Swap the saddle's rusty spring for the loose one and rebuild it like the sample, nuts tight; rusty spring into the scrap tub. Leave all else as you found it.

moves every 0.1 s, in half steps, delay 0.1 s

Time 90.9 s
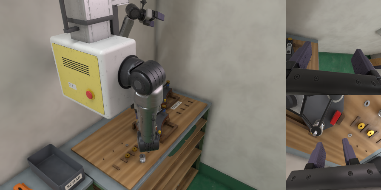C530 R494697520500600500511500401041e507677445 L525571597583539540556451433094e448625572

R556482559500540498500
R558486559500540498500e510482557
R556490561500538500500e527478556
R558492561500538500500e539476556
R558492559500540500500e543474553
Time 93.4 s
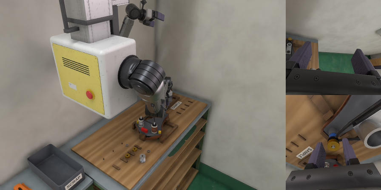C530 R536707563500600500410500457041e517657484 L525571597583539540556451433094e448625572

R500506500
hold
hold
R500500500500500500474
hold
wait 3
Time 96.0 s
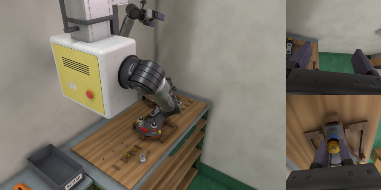C530 R536708564500600500586500448027e536653482 L525571597583539540556451433094e448625572

R500500500500384500500
R500500500500384500500
R500500500500384500500
R502500498500384498500
R502500498500384498500e528480505
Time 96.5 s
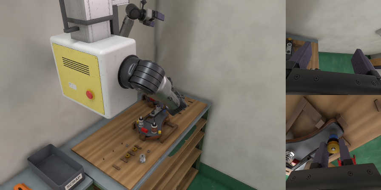C530 R535708564500600500593500538027e542649483 L525571597583539540556451433094e448625572

R502500500500384500500
R502500500500384500500
R500500500500384498500
R500500500500384498500
R500500500500384500500
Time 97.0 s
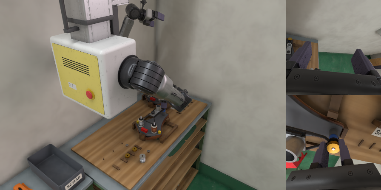C530 R536708563500600500505500600027e548644484 L525571597583539540556451433094e448625572

R500500500500384500500
R500500500500384500500
R500500500500384500500
R500500500500384500500
R500500500500392500510
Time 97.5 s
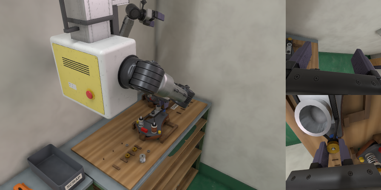C530 R536708563500600500417500556027e551640486 L525571597583539540556451433094e448625572

R500500500500430500509
R500500502500472500500
hold
hold
R500500500
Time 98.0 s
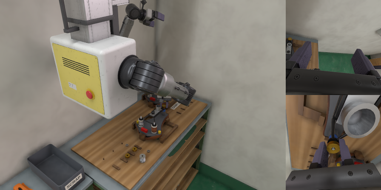C530 R536708563500600500400500508033e553638487 L525571597583539540556451433094e448625572

R500500500500508500500
R500500500500546500500
R500500500500588500500e497508495
R500500498500610500500
R500500500500614500500
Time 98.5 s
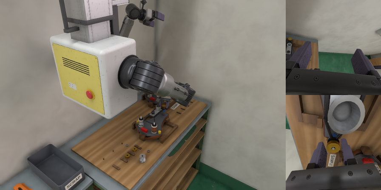C530 R536708563500600500407500538036e552639487 L525571597583539540556451433094e448625572

R500500500500616500500
R498500500500616500500
R500500500500616500500
R500500500500616500500
R500502500500616500500
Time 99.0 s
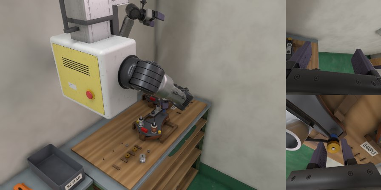C530 R536708563500600500484500599036e549643485 L525571597583539540556451433094e448625572

R500502500500616500500
R500500500500616500500
R500500500500616500500
R500500500500616500500e482512497
R500500500500616500500
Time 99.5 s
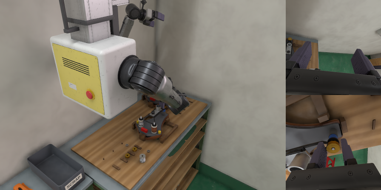C530 R536708563500600500576500564036e544648483 L525571597583539540556451433094e448625572

R500498502500616500500
R498500500500616500500
R500502500500614500500
R500502500500614500500
R500500500500616500500
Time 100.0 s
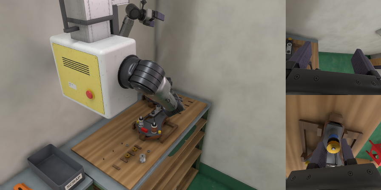C530 R536708563500600501595500468036e538652482 L525571597583539540556451433094e448625572

R500500500500616500500
R500500500500616500500
R500500500500616500500e473510501
R500500500500616500500
R500500500500616500500
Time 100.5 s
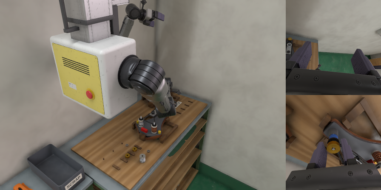C530 R536708563500600500531500405036e530655482 L525571597583539540556451433094e448625572

R498500500500616500500
R500500500500614500500
R502500500500616500500
R500500500500608500500
R498500500500570500500
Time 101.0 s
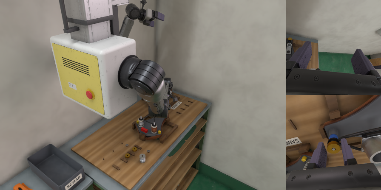C530 R536708563500600500427500431036e521657483 L525571597583539540556451433094e448625572

hold
hold
R502500500500500500480
hold
R500500500
hold
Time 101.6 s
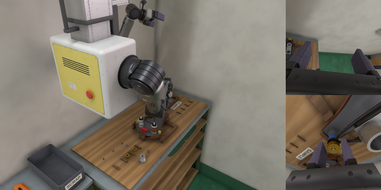C530 R536708563500600500410500457036e518657484 L525571597583539540556451433094e448625572

hold
hold
hold
hold
R500500502500454500500e521500496
R500500502500408500500
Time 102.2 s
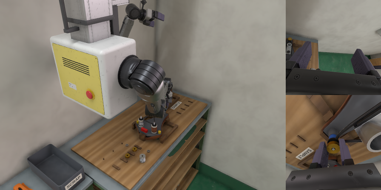C530 R536708563500600500410500457029e518657484 L525571597583539540556451433094e448625572

R502498500500386498500
R502498500500384500500
R502500500500382500500
R502500500500384500500e540492495
R500500500500384500500
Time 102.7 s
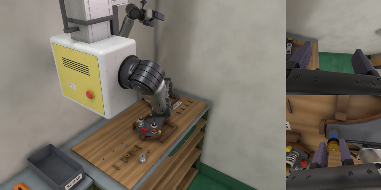C530 R536708563500600500470500405029e526656483 L525571597583539540556451433094e448625572

R500498500500384500500
R500498500500384500500
R500500500500384500500
R500500500500384500500
R502500498500384500500
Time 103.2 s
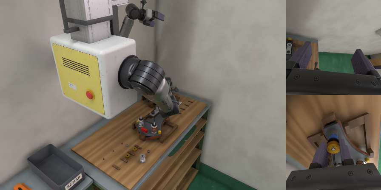C530 R536708564500600500573500432028e535654482 L525571597583539540556451433094e448626572

R500498498500384500500
R500500500500384500500e532480502
R500500500500384500500
R502500500500384500500
R502498500500386500500
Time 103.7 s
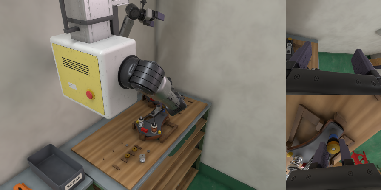C530 R536708563500600500596500528028e542650483 L525571597583539540556451433094e448625572

R500498500500384500500
R500500500500384500500
R500500500500384500500
R502498500500384500500
R502498500500384500500
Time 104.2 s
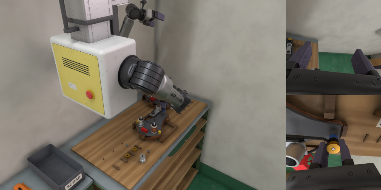C530 R536708563500600500536500593028e547645484 L525571597583539540556451433094e448625572

R502498500500384498500
R500498500500384498500
R500500500500384500500
R500500500500384500500
R500500500500384500500
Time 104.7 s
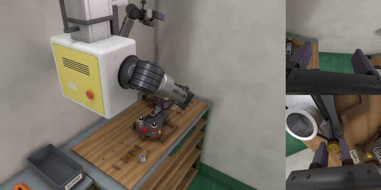C530 R536708563500600500431500572028e551641486 L525571597583539540556451433094e448625572

R500500500500392500510
R500500500500430500507
R500500500500472500500
hold
R500500502500500500500
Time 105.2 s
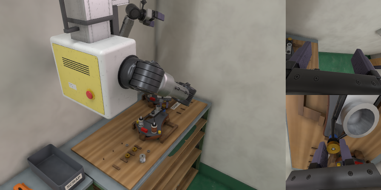C530 R536708563500600500400500508035e553638487 L525571597583539540556451433094e448625572

hold
R500498500500508500500
R500498500500546500500e500500498
R500500500500588500500
R500500500500610500500
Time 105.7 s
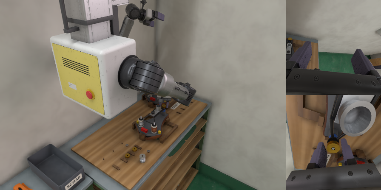C530 R536707563500600500402500520035e553638487 L525571597583539540556451433094e448625572

R500502498500616500500
R500500500500616500500
R500500502500616500500
R500500502500616500500
R500502500500616500500
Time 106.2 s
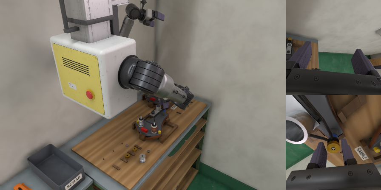C530 R536707563500600500455500589035e550642485 L525571597583539540556451433094e448625572

R500500498500616500500
R500500498500616500500
R500500500500616500500e485514495
R498500502500616500500
R500500502500616500500
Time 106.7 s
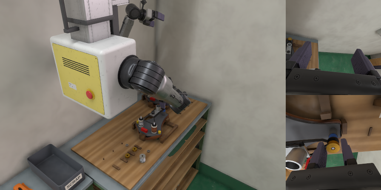C530 R536708563500600500562500579035e546647483 L525571597583539540556451433094e448625572

R500500500500614500500
R500502498500614500500
R500500500500616500500
R500500500500616500500
R500500500500616500500
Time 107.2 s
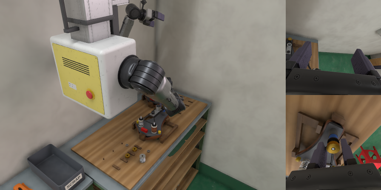C530 R536708563500600500600500499035e539651482 L525571597583539540556451433094e448625572

R500500500500616500500e476512500
R500500500500616500500
R500500500500616500500
R498500500500616500500
R498500500500616500500
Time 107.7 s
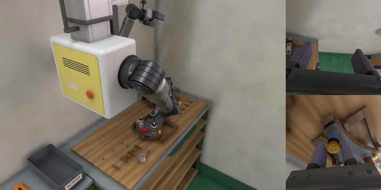C530 R536707563500600500550500413035e532655482 L525571597583539540556451433094e448625572

R500500500500616500500
R500500500500616500500
R500500500500614500500e471504505
R500500500500614500500
R502500500500608500500
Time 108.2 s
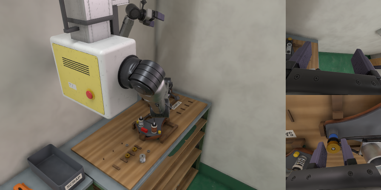C530 R536708563500600500443500418035e523657483 L525571597583539540556451433094e448625572

R498500500500570500500
R498500500500528500500
R500500500
R502500502500500498480
hold
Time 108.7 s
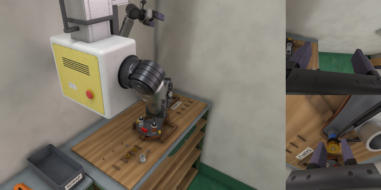C530 R536708563499600500410500457035e518657483 L525571597583539540556451433094e448625572

hold
hold
hold
hold
hold
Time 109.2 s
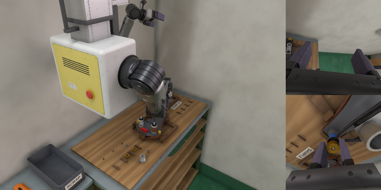C530 R536708563500600500410500457029e518657484 L525571597583539540556451433094e448625572

hold
R500500500500454500500
R500500500500408500500
R500500500500386500500e540498493
R500500500500384500500
R502500498500384500500
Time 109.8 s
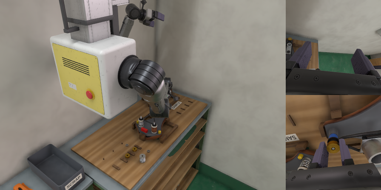C530 R535708564500600500442500418029e523657483 L525571597583539540556451433094e448625572

R502500500500384500500
R502500500500384500500
R502500500500384500500
R502500500500384500500
R502500500500384500500e536484500
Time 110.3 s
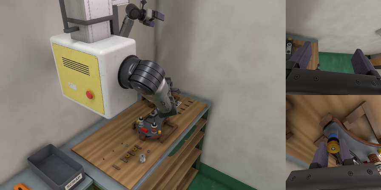C530 R536708563500600500550500413029e532655482 L525571597583539540556451433094e448625572

R502500500500384498500
R502500500500384498500
R500500500500384500500
R500500500500384500500
R500500500500386498500
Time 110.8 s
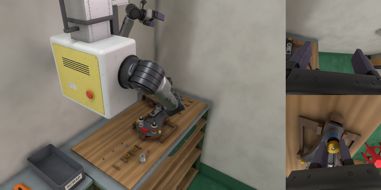C530 R536708563500600500600500498029e540651482 L525571597583539540556451433094e448625572

R500500500500384500500
R500500500500384500500
R500500500500384498500
R500500500500384500500
R500500500500384500500
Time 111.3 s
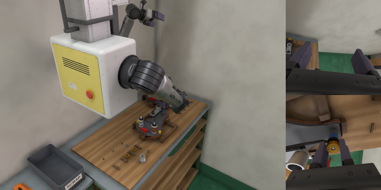C530 R536707563500600500554500584029e545647484 L525571597583539540556451433094e448625572

R500500500502384500500e523478506
R500500500502384500500
R500500498500384500500
R500500498500384500500
R500500498502384500500
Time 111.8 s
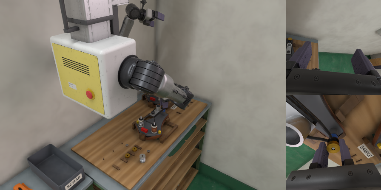C530 R536707564500600500455500590029e550642486 L525571597583539540556451433094e448625572

R500500500502384500500
R500500500500384500500
R500500500500392500510
R500500500500430500507
R500500500500472500500
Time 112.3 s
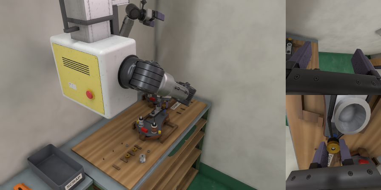C530 R536707564500600500401500513029e553638487 L525571597583539540556451433094e448625572

hold
R500498500500508500500
R500498500500546500500
R500500500500588500500
R500502500500610500500
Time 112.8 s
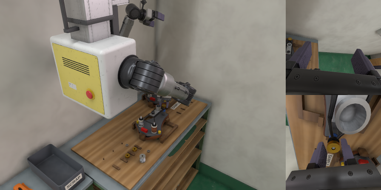C530 R536707563500600500404500528036e553638487 L525571597583539540556451433094e448625572

R498500500500616500500
R500500500500616500500e493514493
R500500500500616500500
R500500500500616500500
R498500500500616500500
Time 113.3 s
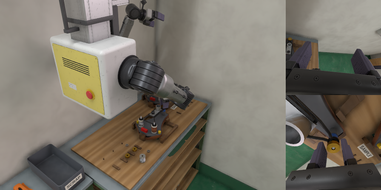C530 R536707563500600500474500597036e551642485 L525571597583539540556451433094e448626572

R498502500500616500500
R500500500500616500500
R500500500500616500500
R500500500500616500500
R500500500500616500500
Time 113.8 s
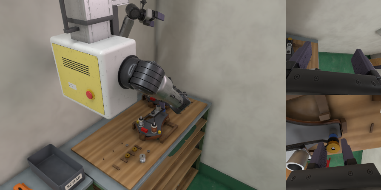C530 R536707563500600500569500572036e546647483 L525571597583539540556451433094e448625572

R500500500500616500500
R500500500500616500500e480512498
R500500500500616500500
R502500500500614500500
R500502500500616500500
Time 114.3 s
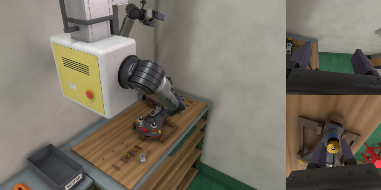C530 R536707563500600501597500478036e540651482 L525571597583539540556451433094e448625572

R498500500500616500500
R498500500500616500500
R500500500500614500500
R500500500500616500500
R500500500500616500500e471508503
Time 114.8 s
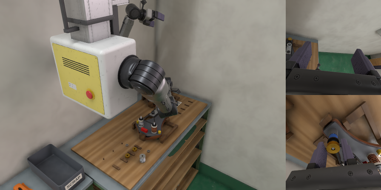C530 R536707563500600500532500405036e532655482 L525571597583539540556451433094e448625572

R500500500500616500500
R500500500500616500500
R500500500500616500500
R500500500500616500500
R500500500500608500500
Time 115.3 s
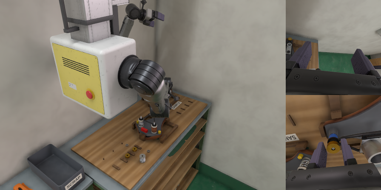C530 R536707563500600500435500424036e523657483 L525571597583539540556451433094e448625572

R500500502500570500500
hold
hold
R500500500500500500480
hold
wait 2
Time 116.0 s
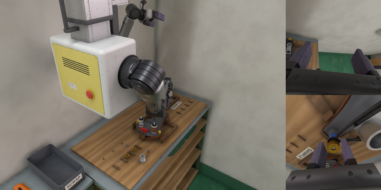C530 R536707563500600500410500457036e518657484 L525571597583539540556451433094e448625572

hold
hold
hold
hold
R500500500500454498500e521502494
R500500500500408498500
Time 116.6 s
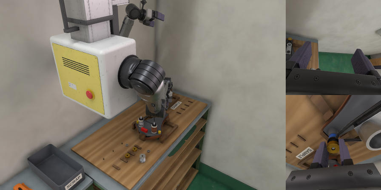C530 R536707563500600500410500457027e518657484 L525571597583539540556451433094e448625572

R502500498500386500500
R500500500500384500500
R500500500500384500500
R500500500500384500500
R502500500500384500500e541490497
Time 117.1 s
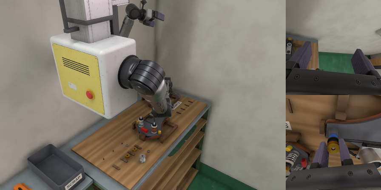C530 R535707563500600500479500402027e527656482 L525571597583539540556451433094e448625572

R502500500500384500500
R502500500500384500500
R502500500500384500500
R502500500500384500500
R502500500500384500500
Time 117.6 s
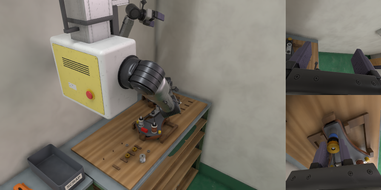C530 R535707563500600500573500432027e536653482 L525571597583539540556451433094e448625572

R502500500500384500500
R500500500500384500500
R500500500500384500500
R500500500500384500500
R500500500500384500500e528478505
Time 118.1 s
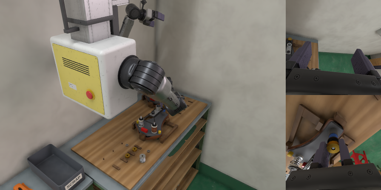C530 R536707563500600500596500528027e542650483 L525571597583539540556451433094e448626572

R500500500500384500500
R500500500500384500500
R500500500500384500500
R500500500500384500500
R500500500500384500500
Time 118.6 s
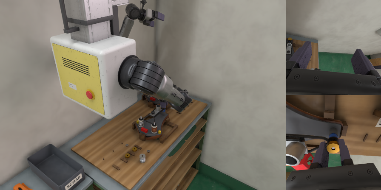C530 R536707564500600500526500597027e548645484 L525571597583539540556451433094e448626572

R500500498500384500500
R500500498500384500500
R500500498500384500500
R500500500500384500500
R500500500500384500500
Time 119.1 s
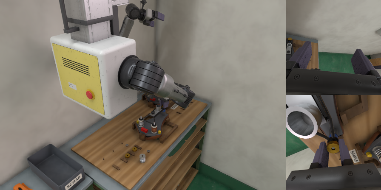C530 R536707563500600500431500572027e552640486 L525571597583539540556451433094e448626572

R500498500500392500500
R500494500500430500500
R500488500500472500500
hold
R500496500500500500500
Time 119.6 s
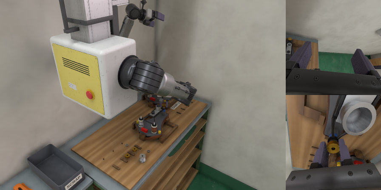C530 R536706563500600500400500508027e554637487 L525571597583539540556451433094e448626572

hold
hold
R500494500500506500500
R500486500500514500500e508490499
R500478500500524500500
R500470500500532500500
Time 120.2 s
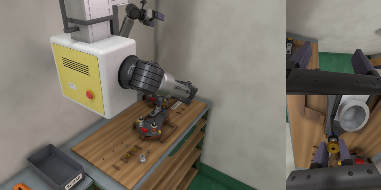C530 R536704563500600500401500514027e555636487 L525571597583539540556451433094e448625572

R497450495500536500500
R488430488500536500500
R471426466500538500500
R451436446500538502500
R436462427498538502500
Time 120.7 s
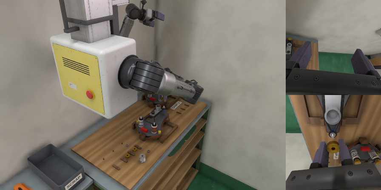C530 R532689559500600501411500545027e561634484 L525571597583539540556451433094e448625572

R431484421498536500500
R425506417498536500500
R426520416500538502500
R425528417500538502500
R427532418498538500500
